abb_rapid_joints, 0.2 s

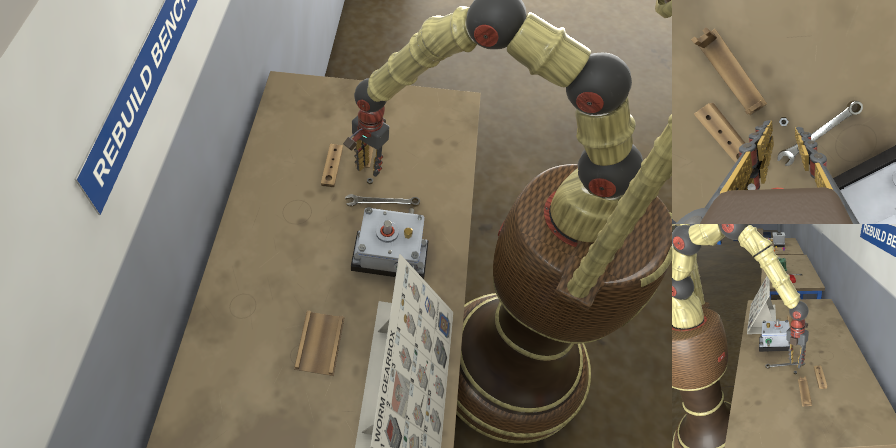R joints -4 24 37 86 1 33 101, 602 47 80, -1 1 -100, -99 13 1, 36. Torso joints 325. Base. Camera 62 962 1465, 32 -43 -85, -84 -54 -4
MoveAbsJ [-4.3,24.0,36.9,85.8,1.3,33.3,101.0], vmax, fine, tool0;
g_MoveTo 35.7;
Set_torso [325.5];
Set_base [0.0,0.0,0.0];

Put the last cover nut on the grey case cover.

MoveAbsJ [-4.3,25.6,37.8,85.1,0.7,31.0,101.4], vmax, fine, tool0;
Set_base [0.0,0.1,0.0];
